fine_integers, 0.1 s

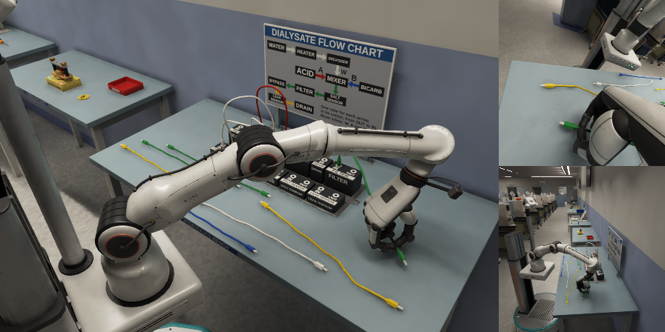R 644 -319 34, 19 -17 -97, -89 40 -24, 0, tips 25 56 155, 27 74 157, 9 61 101, -14 57 90, -30 56 81. Base. Camera -60 -737 836, 44 69 -57, 82 -57 -5
64443,-31870,3407,-16457,25660,-3803,0,2528,5614,15455,2669,7354,15661,902,6142,10080,-1379,5701,8980,-2994,5613,8101,0,0,0

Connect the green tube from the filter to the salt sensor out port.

64460,-31873,5406,-16449,25685,-3796,0,2665,7434,14454,3016,5563,14494,897,6171,9714,-1379,5701,8580,-2902,5703,7805,5,-13,1
